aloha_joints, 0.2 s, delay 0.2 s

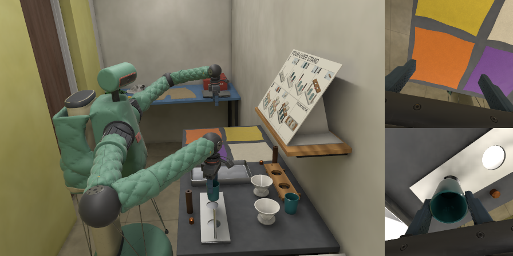R joints -36 96 42 134 97 -90 72, 511 -435 936, 0 0 -100, -42 -91 -1, 56. L joints 108 66 -88 118 -75 103 -126, 636 352 1076, 0 0 -100, 0 -100 0, 110. Torso joints 539. Base. Camera 398 -1450 1626, 4 93 -38, 100 -6 -6
[1.888, 1.151, -1.539, 2.053, -1.307, 1.790, -2.208, 1.00, -0.636, 1.671, 0.736, 2.335, 1.691, -1.576, 1.258, 0.51, 0.539, 0.000, 0.000, 0.000]

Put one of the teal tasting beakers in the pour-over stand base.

[1.888, 1.150, -1.540, 2.053, -1.308, 1.790, -2.208, 1.00, -0.638, 1.656, 0.725, 2.346, 1.676, -1.576, 1.258, 0.47, 0.539, 0.000, 0.000, 0.000]
